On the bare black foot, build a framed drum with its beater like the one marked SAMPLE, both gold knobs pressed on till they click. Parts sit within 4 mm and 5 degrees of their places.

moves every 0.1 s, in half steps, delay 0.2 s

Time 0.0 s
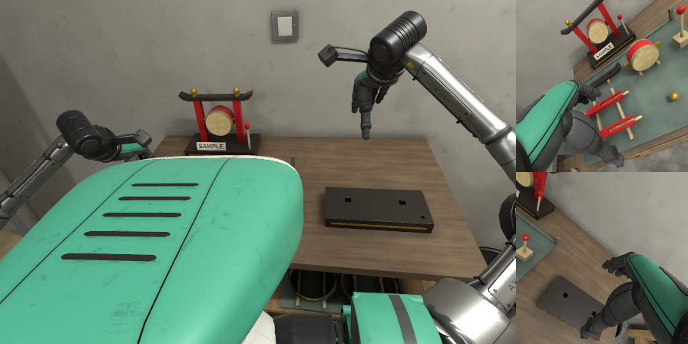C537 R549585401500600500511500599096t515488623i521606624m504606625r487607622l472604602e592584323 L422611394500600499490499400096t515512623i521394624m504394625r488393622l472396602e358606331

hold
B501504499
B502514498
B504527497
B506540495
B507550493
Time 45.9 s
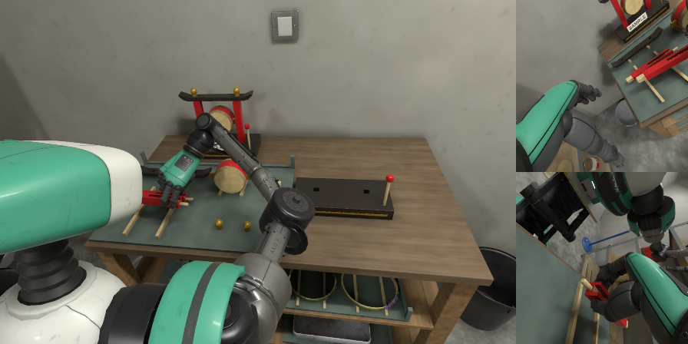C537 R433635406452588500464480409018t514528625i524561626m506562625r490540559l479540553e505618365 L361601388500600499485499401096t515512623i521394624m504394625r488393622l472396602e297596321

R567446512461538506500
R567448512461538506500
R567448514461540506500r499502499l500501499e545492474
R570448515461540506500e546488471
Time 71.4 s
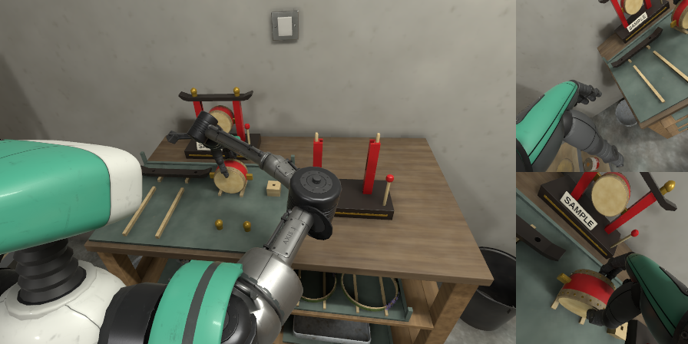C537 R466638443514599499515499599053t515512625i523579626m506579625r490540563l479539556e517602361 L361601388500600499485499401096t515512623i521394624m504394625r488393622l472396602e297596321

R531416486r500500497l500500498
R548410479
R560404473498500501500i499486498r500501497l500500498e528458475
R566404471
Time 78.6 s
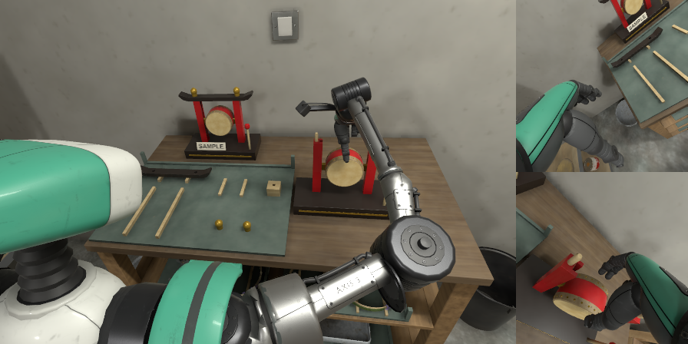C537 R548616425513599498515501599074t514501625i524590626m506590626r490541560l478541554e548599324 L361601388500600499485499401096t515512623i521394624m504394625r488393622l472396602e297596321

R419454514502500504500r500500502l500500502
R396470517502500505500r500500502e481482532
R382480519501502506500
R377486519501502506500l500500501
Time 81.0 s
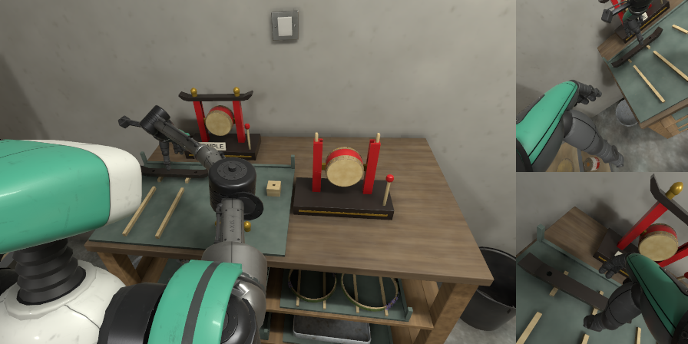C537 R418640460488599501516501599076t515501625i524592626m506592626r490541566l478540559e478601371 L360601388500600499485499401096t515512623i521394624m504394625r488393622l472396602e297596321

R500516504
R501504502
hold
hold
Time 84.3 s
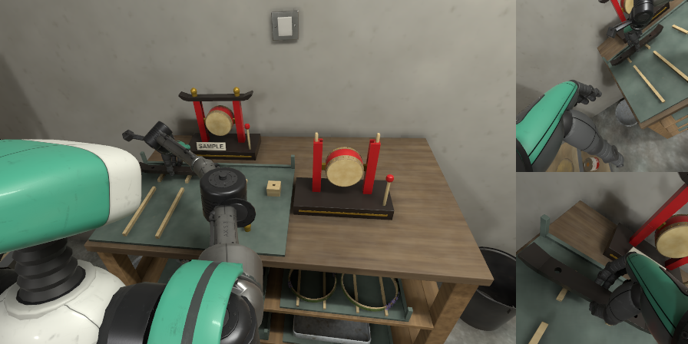C537 R417649463486599503515499599024t515523624i524563625m505562626r490540561l479540555e474605371 L360601388500600499485499401096t515512623i521394624m504394625r488393622l472396602e297596321

R597424473500498500500e603470485
R603424470e601474477
R606426469r500501498l500501498e593476472
R608426468498500501500e586476467
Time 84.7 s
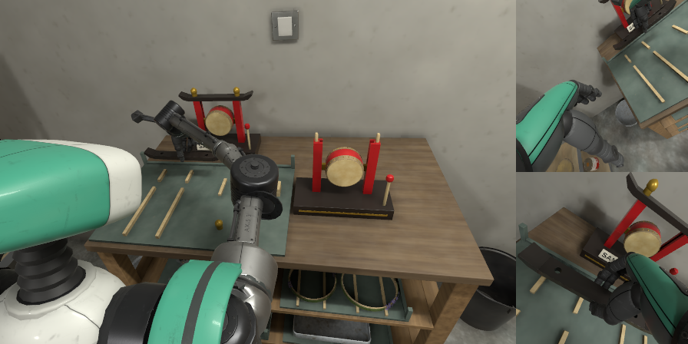C537 R432633459486599504515498599024t515523624i524563625m506562626r490541558l479541553e492598370 L361601388500600499485499401096t515512623i521394624m504394625r488393622l472396602e297596321

R609426470e579476461
R611430469r499502499e572480460
R613434468498498501500e568486457
R613436468e560486458
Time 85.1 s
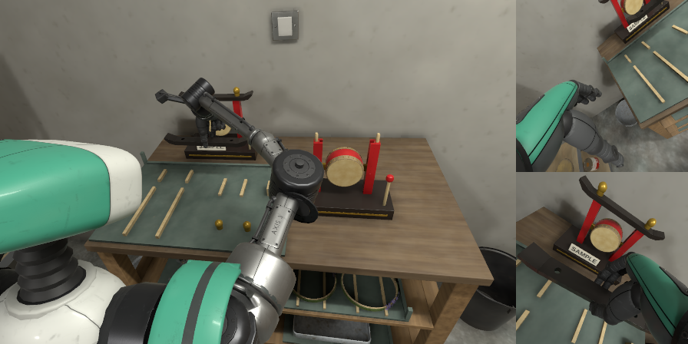C537 R452620453486599504515498599024t515523624i524563625m506562626r490542556l478541551e511593363 L361601388500600499485499401096t515512623i521394624m504394625r488393622l472396602e297596321

R613438468e556486454
R614440467e549488457
R617446468e545488454
R621452467
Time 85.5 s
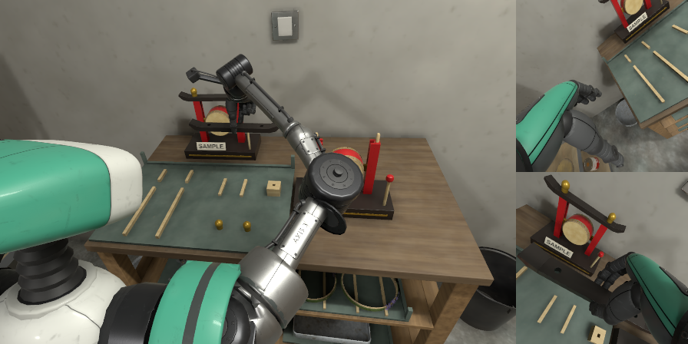C537 R478604446485599504514499599024t515523624i524563625m506562626r490543556l478542551e525590354 L361601388500600499485499401096t515512623i521394624m504394625r488393622l472396602e297596321

R623460466
R624472463
R624484463498498501500
R624496463
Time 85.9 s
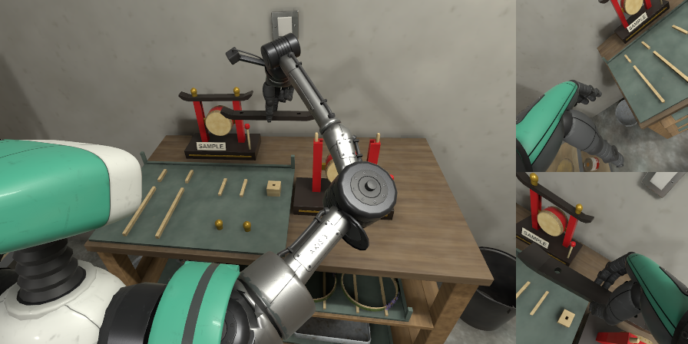C537 R504594439485599503514499599024t515523624i524563625m506562626r490543556l478542551e534589344 L361601388500600499485499401096t515512623i521394624m504394625r488393622l472396602e297596321

R622506464e529508457
R617512464500500500500e526510456
R604520468e523508462
R586528473
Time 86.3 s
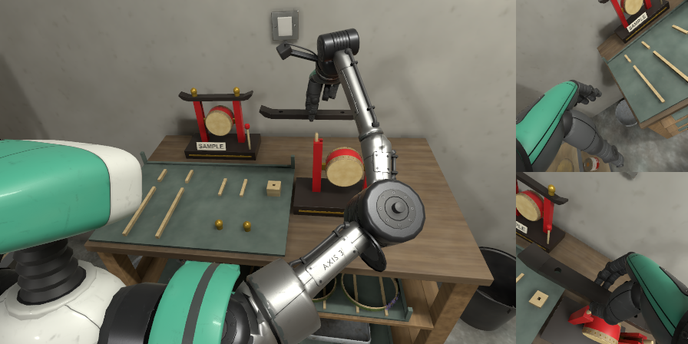C537 R530593431485599502514500599024t515523624i524563625m506562626r490543556l478542551e541591335 L361601388500600499485499401096t515512623i521394624m504394625r488393622l472396602e297596321

R554528483
R525522491
R507512497
hold
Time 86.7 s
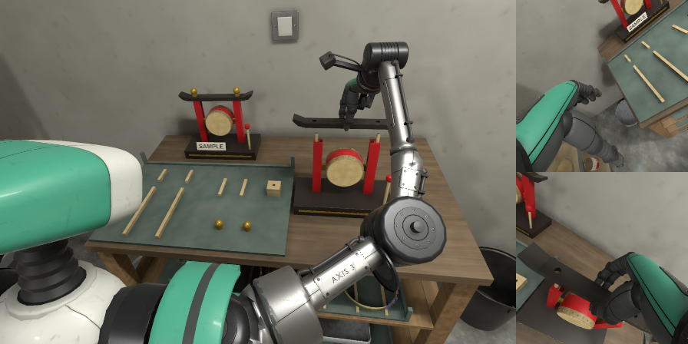C537 R548598426485599503514499599024t515523624i524563625m506562626r490543556l478542551e545593329 L361601388500600499485499401096t515512623i521394624m504394625r488393622l472396602e297596321

hold
R497500499
R497504499
R497508499
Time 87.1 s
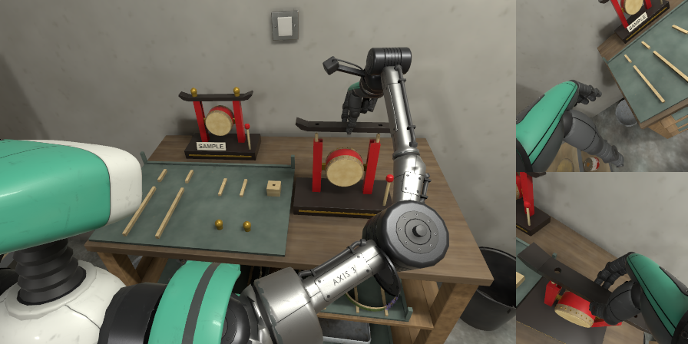C537 R549600425485599503514500599024t515523624i524563625m506562626r490543556l478542551e546594328 L361601388500600499485499401096t515512623i521394624m504394625r488393622l472396602e297596321

R497510499502500499500
R497510499t501527491i498487495
R499510498
R499510498
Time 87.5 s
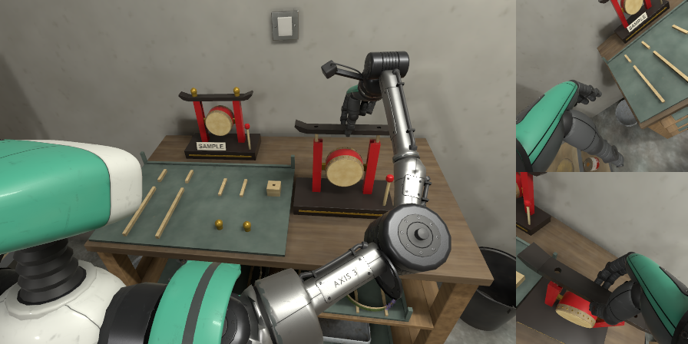C537 R549602425485599503514499599024t515523624i524563625m506562626r490543556l478542551e546595327 L361601388500600499485499401096t515512623i521394624m504394625r488393622l472396602e297596321

R500510500
R500510500
R500512500
R499512498
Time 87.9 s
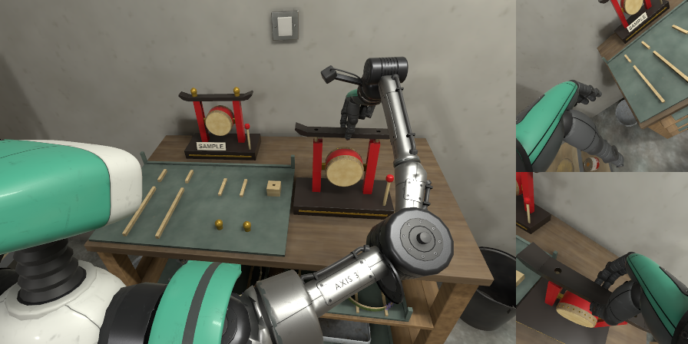C537 R549604425485599503514499599024t514523624i523563625m506562626r490543556l478542551e547596326 L361601388500600499485499401096t515512623i521394624m504394625r488393622l472396602e297596321

R499510498
R500510500
R500510500
R500510500
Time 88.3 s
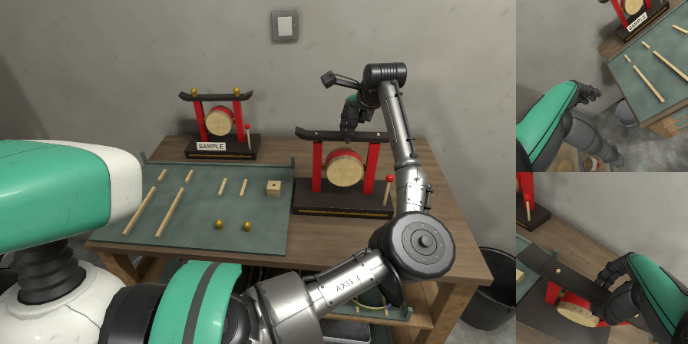C537 R549607425485599503514499599024t514523624i523563625m506562626r490543556l478542551e547597325 L361601388500600499485499401096t515512623i521394624m504394625r488393622l472396602e297596321

R500508500
R499506498
hold
hold
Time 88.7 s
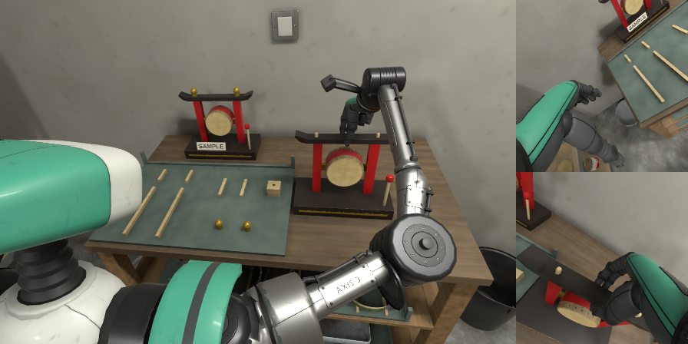C537 R549609425485599503514499599024t514523624i523563625m506562626r490543556l478542551e548598324 L361601388500600499485499401096t515512623i521394624m504394625r488393622l472396602e297596321

R501500502t502524493i499488496m500488495
R501498502t501511498i499495499m500494498
R500498500t500499500i500501500m499500500
Rm500501500
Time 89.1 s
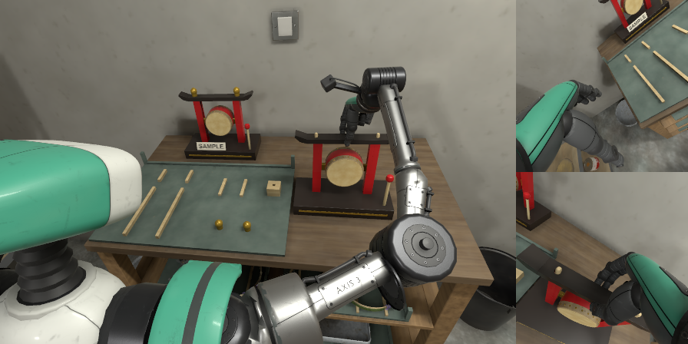C537 R549609425485599503514499599024t514523624i524563625m506562626r490543556l478542551e548598324 L361601388500600499485499401096t515512623i521394624m504394625r488393622l472396602e297596321

Rt500499500i500502500m500502500
R500498500t500499500i500502500m500502500
R500488500t500497500i500504500m500504500
R497474497t500492500i500510500m500512500r500498504l500499504
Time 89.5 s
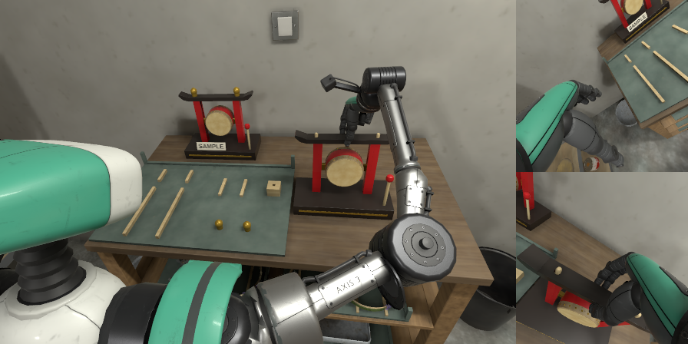C537 R549609425485599503514499599029t514521624i523565625m506564626r490543556l478542551e547598324 L361601388500600499485499401096t515512623i521394624m504394625r488393622l472396602e297596321

R481456491499500498500i500512500m500513499r500499503l500499503
R461444482t501496500r500498507l501498506
R429450468500500496500t501501500r500499504l501499503
R402466456499500494500r500500504l500500503
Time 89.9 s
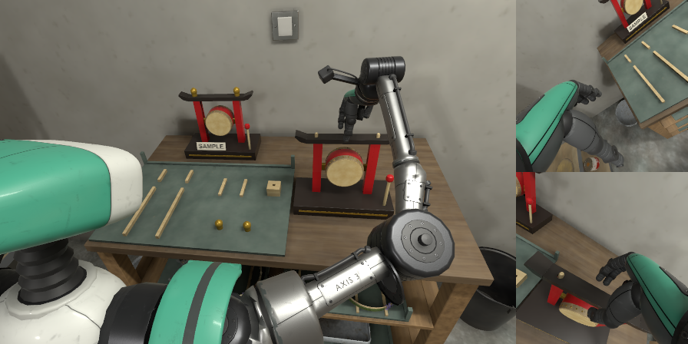C537 R546602424486599503514499599048t514514624i523576625m506577625r490542559l478540554e547596325 L361601388500600499485499401096t515512623i521394624m504394625r488393622l472396602e297596321

R385486452498502495500m501500500r500500502l500500502e507492477
R379500453498502495500r500500502
R379518457498500495500r500500502
R379536464496500495500r500500502l501500501
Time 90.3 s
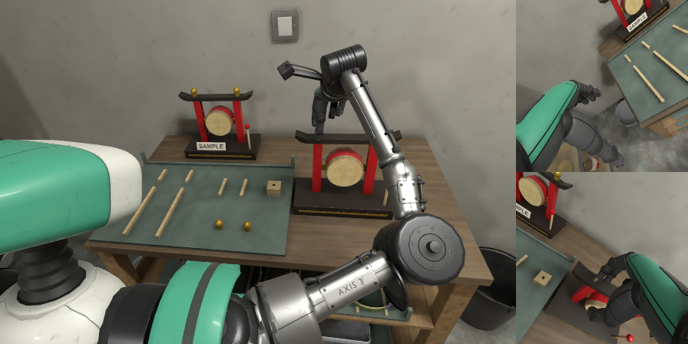C537 R529596416490599503514499599048t515515624i523578625m506579625r490541563l478540558e548594322 L361601388500600499485499401096t515512623i521394624m504394625r488393622l472396602e297596321

R382554471496500495500r500499501
R387566476498500495500r500499501
R393574479498500496500e492506526
R398580481497500497500
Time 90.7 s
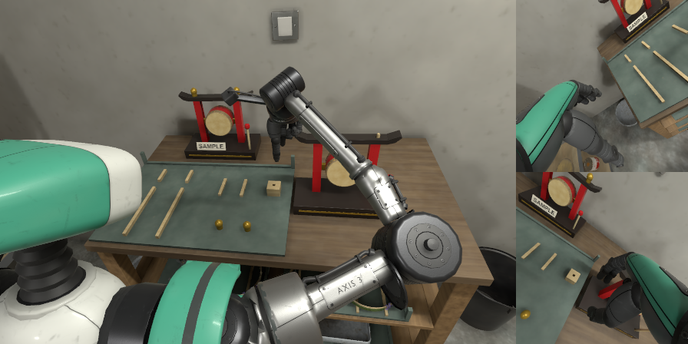C537 R503603408494600502515499599048t515515624i523578625m507579625r490541566l479539559e548595323 L361601388500600499485499401096t515512623i521394624m504394625r488393622l472396602e297596321

R401582483498500496500
R404588485498500496500
R409588487
R416586489499500498500e464520557
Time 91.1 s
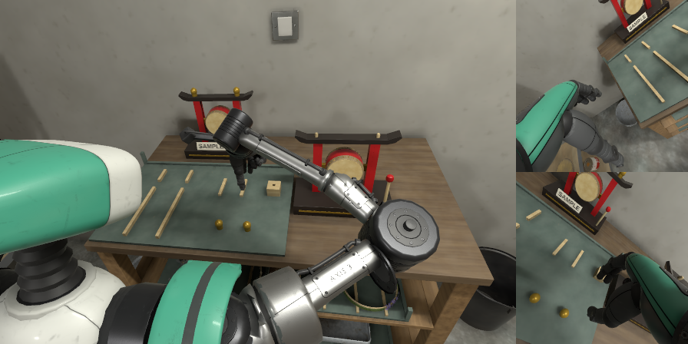C537 R479622403498600501515500599048t515515624i523578625m507579625r490540566l479539559e545597331 L361601388500600499485499401096t515512623i521394624m504394625r488393622l472396602e297596321

R428580490499500498500e465518550
R441572491499500498500
R464554494
R486536498
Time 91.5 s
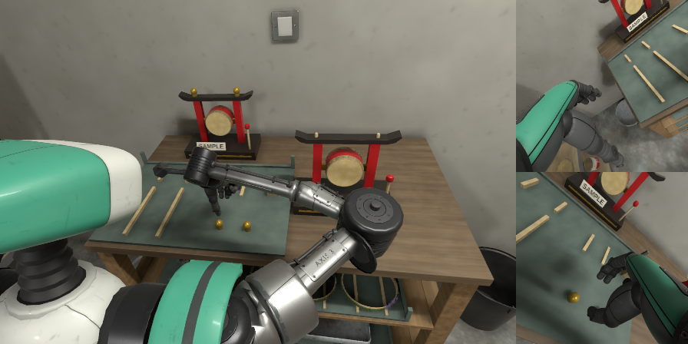C537 R462640401500600499515501599048t515515624i523578625m507579625r490540566l479539559e538601342 L361601388500600499485499401096t515512623i521394624m504394625r488393622l472396602e297596321

R497516499
hold
hold
hold
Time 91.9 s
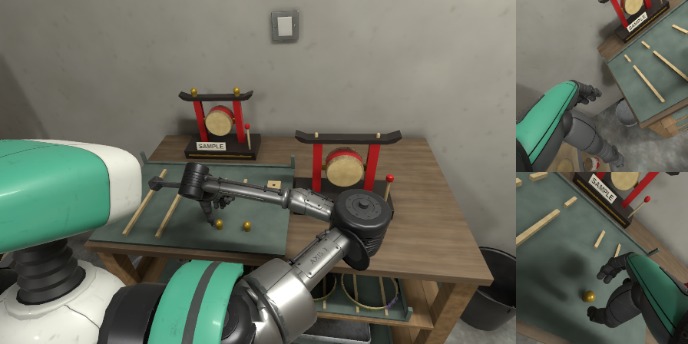C537 R459647401500600499515501599048t515515624i523578625m507579625r490540566l479539559e535605345 L361601388500600499485499401096t515512623i521394624m504394625r488393622l472396602e297596321

R502518499502500499500t500505500i500495500m500495500
R503536501503502501500
R502542499503502501500t500505500i500495500m500495500
R502536499t500504500i500495500m500495500
R500522500t500504500i500495500
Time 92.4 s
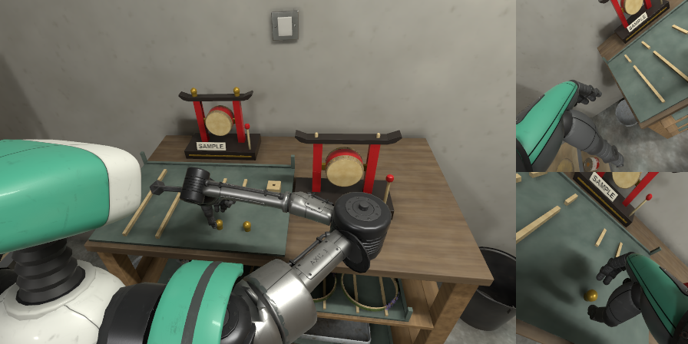C537 R459651401500600500516500599041t515519625i523575625m507575625r490540566l479539559e535607345 L361601388500600499485499401096t515512623i521394624m504394625r488393622l472396602e297596321

R500508500t500504500i500495500m500495500
Rt500505500i500495500m500496500
Rt500505500i500495500m500496500
Rt500505500i500495500m500495500
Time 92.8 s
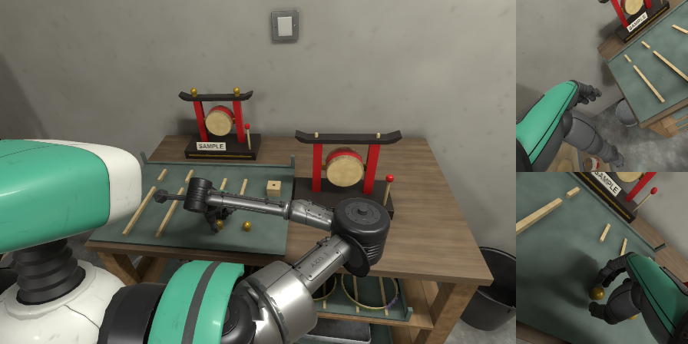C537 R460656401500600501516499599031t515523625i523569625m507570625r490540566l479539559e535609345 L361601388500600499485499401096t515512623i521394624m504394625r488393622l472396602e297596321

Rt500505500i500495500
Rt500505500i500495500m500495500
Rt500502500i500497500m500495500
Rt500500499i500500499m500495500
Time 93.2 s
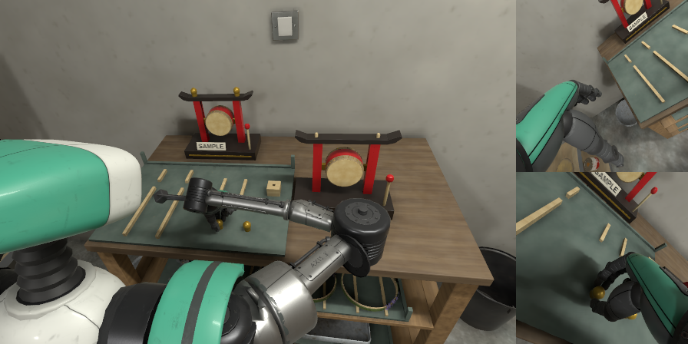C537 R460656401500600501516499599019t515529625i523563626m507564625r490540566l479539559e535609344 L361601388500600499485499401096t515512623i521394624m504394625r488393622l472396602e297596321

Rt500506498i500497499m500499499
Rt501512497i499495499m499499499r500500498l500500499
Rt501513497m499498498r500500497l500500497
R500498500t501510497i499494498l501500497
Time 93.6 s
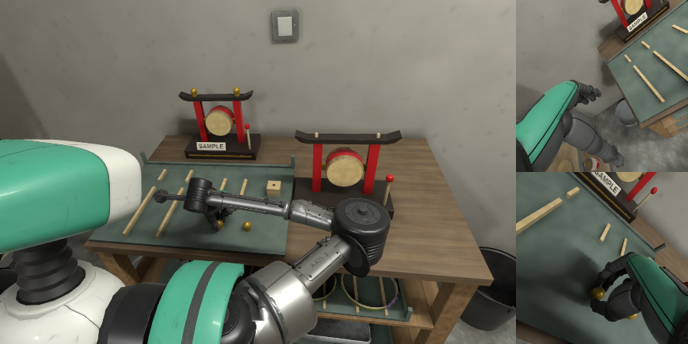C537 R460656401500600501516499599017t515529624i524561625m507561626r490540566l479539559e535609344 L361601388500600499485499401096t515512623i521394624m504394625r488393622l472396602e297596321

R500488500t501509498m500496498r500500497
R502474499i499493498r500500497l501501498e501482502
R510450502l500500498
R523428507t502510498r500500497l500500498
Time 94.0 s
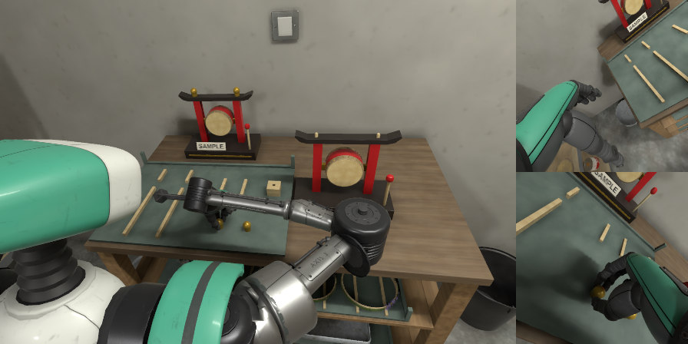C537 R460655401500600501516499599015t515532624i524561626m506562625r490540563l479539556e535609345 L361601388500600499485499401096t515512623i521394624m504394625r488393622l472396602e297596321

R541410515t502511497l500500498
R558404518r500501497l500501498
R573402522t503511497i499493498l500501498e523466462
R579402526r500501498e522462460
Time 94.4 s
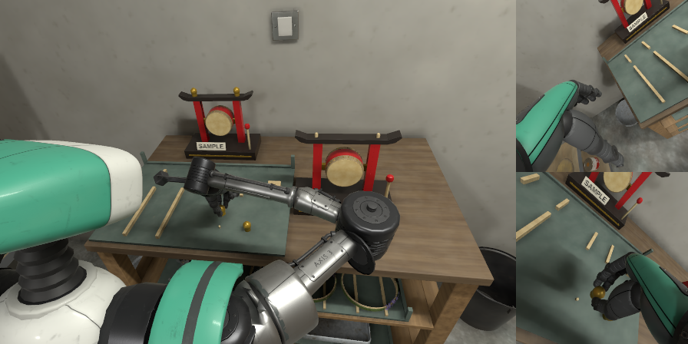C537 R463644402500600501516499599015t514531624i524561626m506561625r490540560l479540554e538603342 L360601388500600499485499401096t515512623i521394624m504394625r488393622l472396602e297596321

R584402527i498492497r500501498l500501499e519470463
R586406526t502512496m500495498l500501499e512478473
R588410527r500501499e508480479
R591412528499500498500r500502499
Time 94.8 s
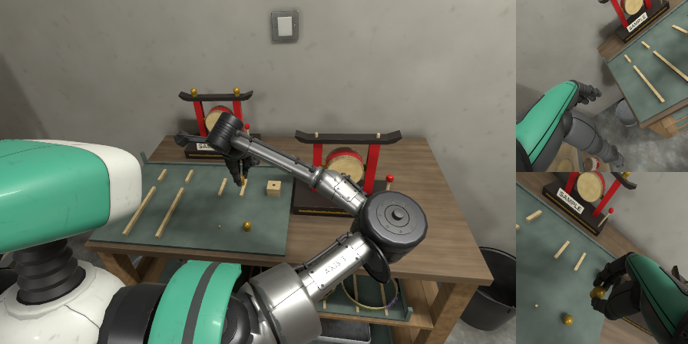C537 R480620408500600501516499599015t515532624i524561626m506561625r490541557l478541552e543596334 L361601388500600499485499401096t515512623i521394624m504394625r488393622l472396602e297596321

R598418529
R602428534
R607444540500500500500
R608464547
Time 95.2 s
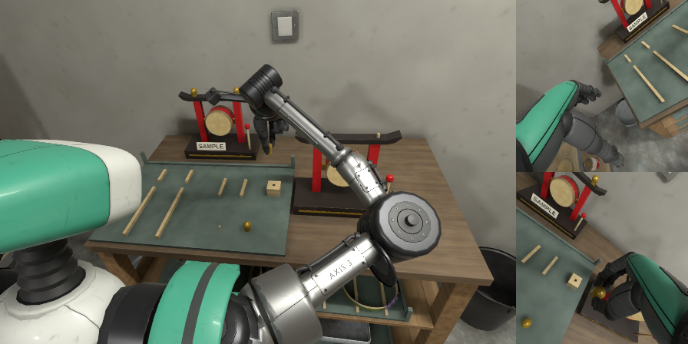C537 R500602414500600500516500599014t515532624i523561625m506561625r490543556l478542551e544592331 L361601388500600499485499401096t515512623i521394624m504394625r488393622l472396602e297596321

R601490550e494494511
R585512545e497498503
R554524529e500506504
R523522512502502499500e504508494
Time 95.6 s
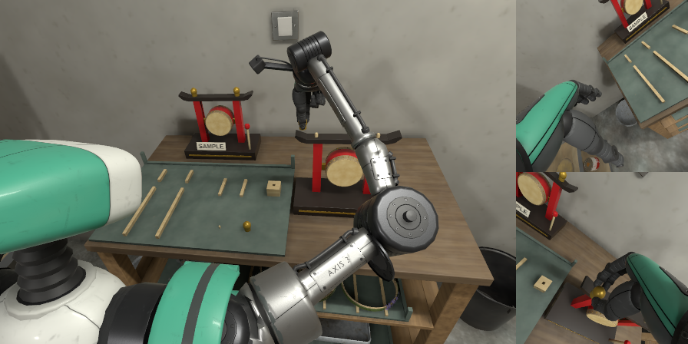C537 R522594423500600500516500599014t515532624i523561625m506561625r490543556l478542551e543590332 L361601388500600499485499401096t515512623i521394624m504394625r488393622l472396602e297596321

R503518503e504508498
hold
hold
hold
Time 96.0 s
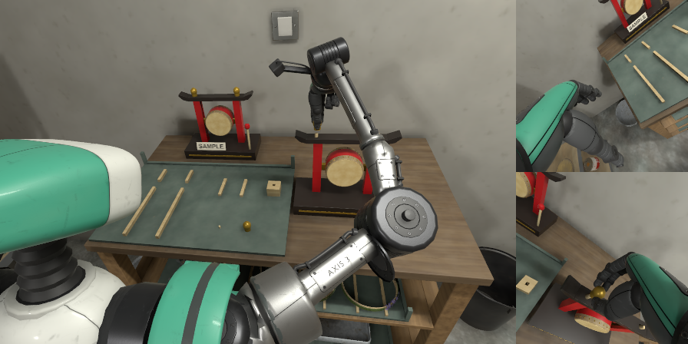C537 R530598427500600500517500599014t515532624i523561625m506561625r490543556l478542551e543591332 L361601388500600499485499401096t515512623i521394624m504394625r488393622l472396602e297596321

hold
R497504497502500499500
R497508497503500501500t503512497i499491497m500496499
R497510499503500501500
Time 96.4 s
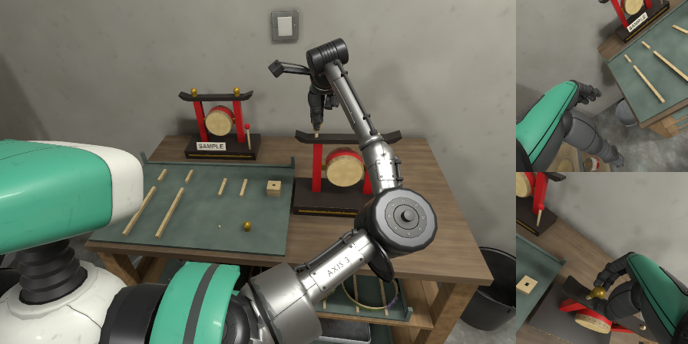C537 R530598427500600500517500599014t515532624i523561625m506561625r490543556l478542551e543591332 L361601388500600499485499401096t515512623i521394624m504394625r488393622l472396602e297597321

R500510500
R500512500
R499512498
R499512498
